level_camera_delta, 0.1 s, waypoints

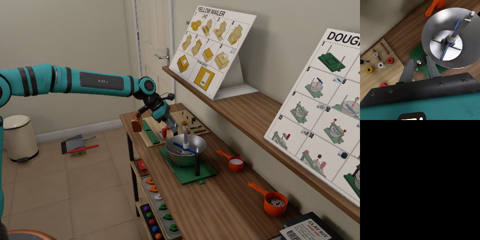R -37 607 1128, 57 82 -6, -9 -1 -100, 32. Base. Camera 722, -1 45 89, 100 2 0

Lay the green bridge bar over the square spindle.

R457483527514516507516 B500500500
